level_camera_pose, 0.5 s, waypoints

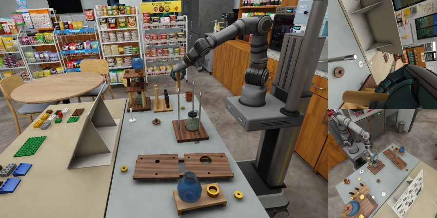R 59 328 977, -1 88 48, -100 -1 0, 14, tips 13 26 104, 18 52 105, 3 53 105. Base. Camera 615, -2 46 89, 100 5 0
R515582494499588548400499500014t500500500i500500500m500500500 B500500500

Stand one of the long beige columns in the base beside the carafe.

R539565459496588547400500491000t501509497i500495499m500496499
